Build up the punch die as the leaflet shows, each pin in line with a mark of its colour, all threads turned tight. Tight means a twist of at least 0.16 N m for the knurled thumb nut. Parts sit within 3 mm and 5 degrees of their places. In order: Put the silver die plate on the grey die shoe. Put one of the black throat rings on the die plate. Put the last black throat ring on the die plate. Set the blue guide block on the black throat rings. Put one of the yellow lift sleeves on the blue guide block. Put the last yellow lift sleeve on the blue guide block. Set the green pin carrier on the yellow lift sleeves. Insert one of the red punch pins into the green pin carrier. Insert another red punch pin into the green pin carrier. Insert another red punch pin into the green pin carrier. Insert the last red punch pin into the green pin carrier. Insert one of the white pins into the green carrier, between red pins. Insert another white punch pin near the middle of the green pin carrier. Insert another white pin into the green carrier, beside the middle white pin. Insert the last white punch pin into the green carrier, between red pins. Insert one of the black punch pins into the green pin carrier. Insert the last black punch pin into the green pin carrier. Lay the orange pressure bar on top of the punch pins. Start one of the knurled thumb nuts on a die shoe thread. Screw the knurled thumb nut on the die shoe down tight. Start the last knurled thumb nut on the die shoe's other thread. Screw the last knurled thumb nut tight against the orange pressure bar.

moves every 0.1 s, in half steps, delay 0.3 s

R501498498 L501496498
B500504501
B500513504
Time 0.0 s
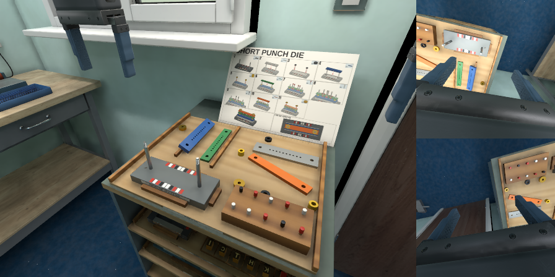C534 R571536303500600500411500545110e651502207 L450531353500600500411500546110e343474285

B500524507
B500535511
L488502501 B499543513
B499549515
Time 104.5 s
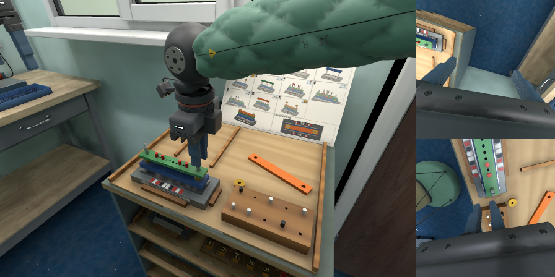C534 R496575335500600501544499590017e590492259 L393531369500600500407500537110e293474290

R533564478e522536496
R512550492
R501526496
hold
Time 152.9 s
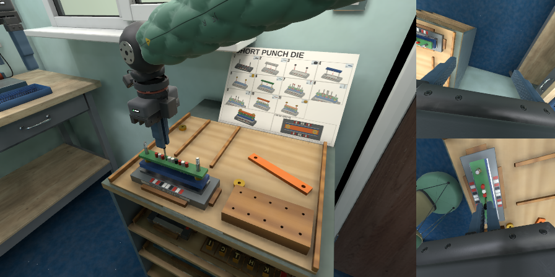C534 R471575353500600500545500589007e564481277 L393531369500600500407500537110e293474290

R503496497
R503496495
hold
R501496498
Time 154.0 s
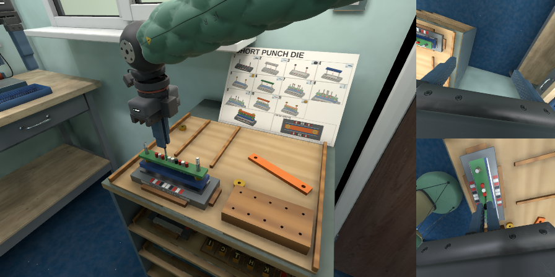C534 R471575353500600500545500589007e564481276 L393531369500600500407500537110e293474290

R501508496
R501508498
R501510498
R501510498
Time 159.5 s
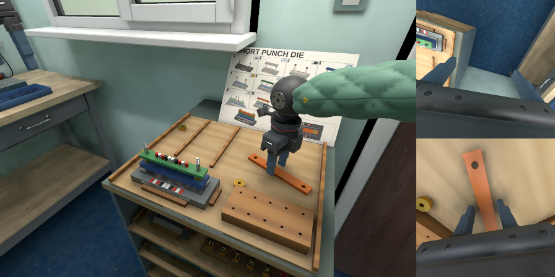C534 R545605361500600500576500565044e602507255 L393531369500600500407500537110e293474290

R501498496501500502473
hold
hold
hold
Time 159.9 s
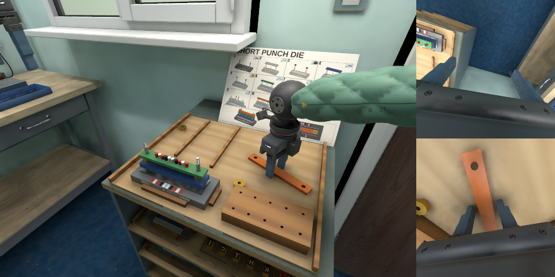C534 R545606361500600500576500565044e602508255 L393531369500600500407500537110e293475290

hold
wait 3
R498468499500498500500
R491440496500494500500e487478504
R463422494500490500500
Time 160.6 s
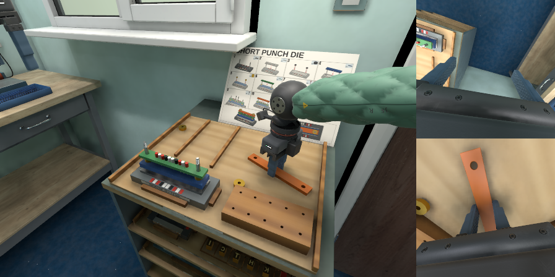C534 R545606360500600500576500565028e602508255 L393531369500600500407500537110e293475290

R433422490500486500500
R409436488500484500500
R399454487500484500500e459474539
R399466487500484500500e454476544
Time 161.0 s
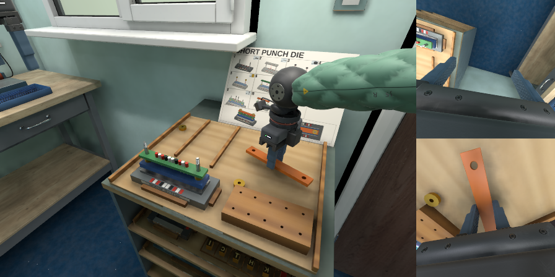C534 R541597360499600500573500568028e600503254 L393531369500600500407500537110e292475290

R399464487500484500500e454478544
R398464485500486500500e452482545
R398464483500486500500e450482543
R396462486500484500500e446482544
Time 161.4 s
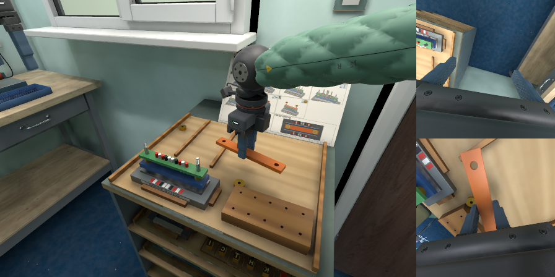C534 R520586358500600500564500577028e592496260 L392531369500600500407500537110e293474290

R399462487501484502500e446482544
R398464485501486502500e444484545
R402468486500486500500e442486544
R424482488500488500500e453496538
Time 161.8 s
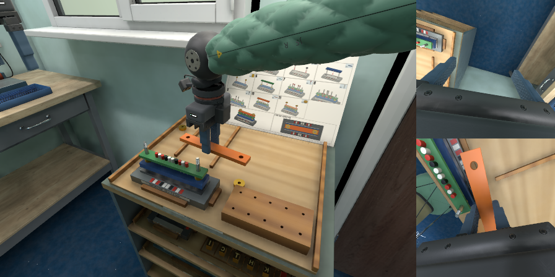C534 R497579355501600500555500583028e582490267 L393531369500600500407500537110e293474290

R452496491500492500500e469504532
R480500495501496502500e485508521
R495498497
hold
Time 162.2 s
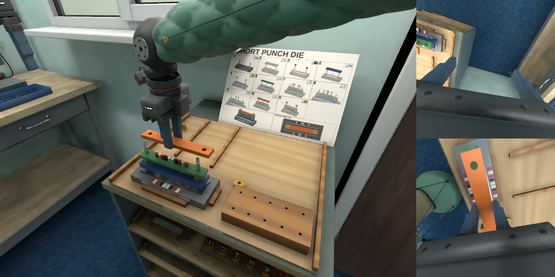C534 R476574353500600500546500589028e570485275 L392531369500600500407500537110e293474290

hold
R501506496
R503518495
R503526497
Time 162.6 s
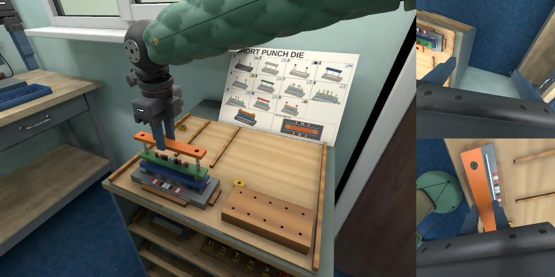C534 R473575352499600500544500590028e569486276 L393531369500600500407500537110e293474290

R501526498
R501526498
R501522498
hold
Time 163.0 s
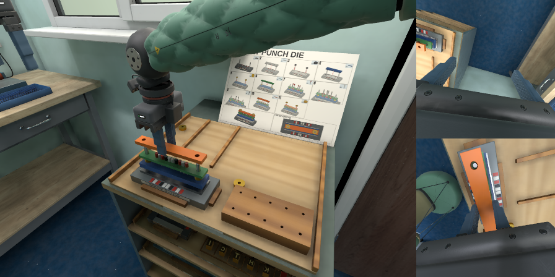C534 R473579352500600500544500590028e569487277 L392531369500600500407500537110e293474290

R501498496
hold
hold
R501494498
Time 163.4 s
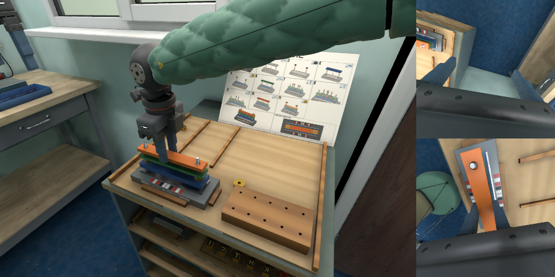C534 R473584352500600500545500590028e569490279 L393531369500600500407500537110e293474290

hold
hold
hold
R501498498500500500512
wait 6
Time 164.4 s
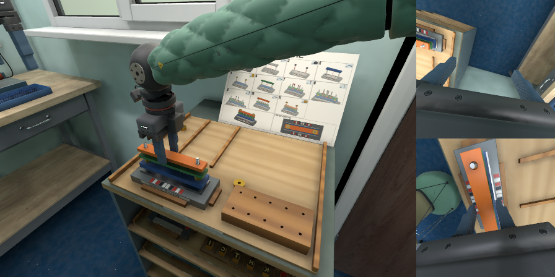C534 R473584352500600500544500590040e569490279 L393531369500600500407500537110e293474290

hold
R501480496500494500500
R503462497500486500506
R512452497502476499500
R524454495502468499500
R538468493500466500500
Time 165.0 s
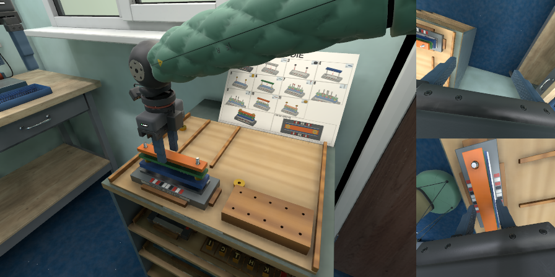C534 R473582352500600500542500591040e570490279 L393531369500600500407500537110e293474290

R548482493500464500500e534522486
R552496492500464500500e535524486
R554502491500466500500e535528486
R554506491500464500500
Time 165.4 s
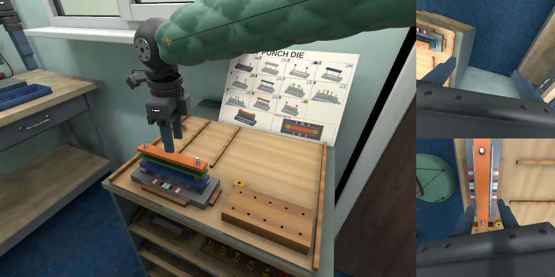C534 R479574352500600500519500598046e575490275 L393531369500600500407500537110e293474290

R552506492500464500500
R552506492500466500500
R554506493500464500500
R552508493500464500500e529528485
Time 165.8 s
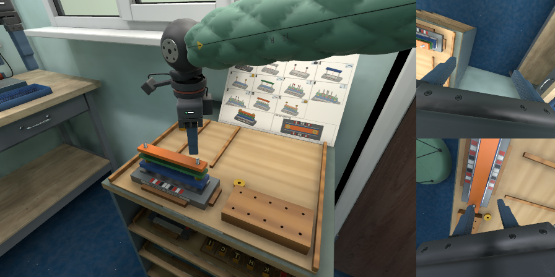C534 R491575350500600500491500600046e584495269 L393531369500600500407500537110e293474290

R554508491499464498500
R552510492499466498500
R550516492500466500500
R546526493500464500500
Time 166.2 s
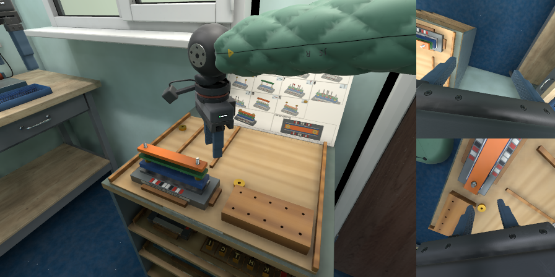C534 R502577349499600500464500593046e593501264 L393531369500600500407500537110e293474290

R540532495500464500500
R531540493500464500500e518534497
R523544493502466499500e511532503
R515546496502466499500e510538507
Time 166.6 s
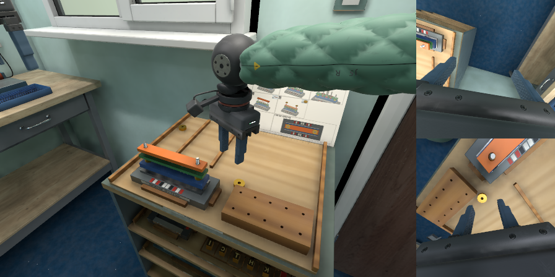C534 R513582348500600500440500580046e600508259 L393531369500600500407500537110e293474290

R510548497500466500500e508538512
R506540498500474500500e502530514
R503530497500484500500e499522513
R501514498500492500500
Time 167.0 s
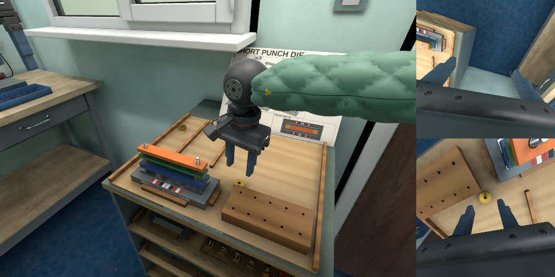C534 R517592347500600500421500562046e604515257 L392531369500600500407500537110e293474290

R499502498
hold
hold
R499514498
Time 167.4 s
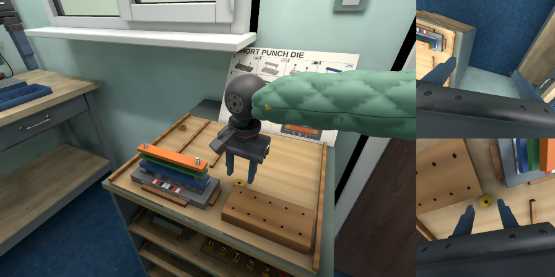C534 R518598348500600500415500552046e604519258 L393531369500600500407500537110e293474290

R499530498
R499534498
R501526498
R501514496
hold
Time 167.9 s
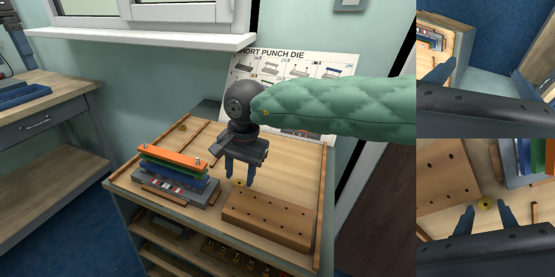C534 R517602348500600500415500553046e604520259 L393531369500600500407500537110e293474290

hold
hold
R502498499500500500473
hold
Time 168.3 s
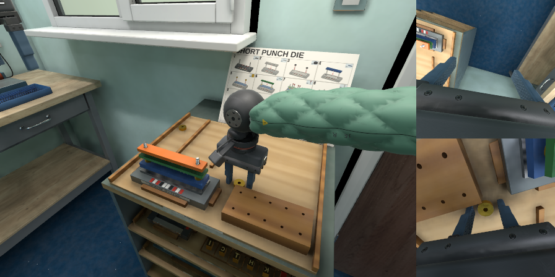C534 R517606347500600500415500553046e605522260 L393531369500600500407500537110e293474290

hold
hold
R499496496
hold
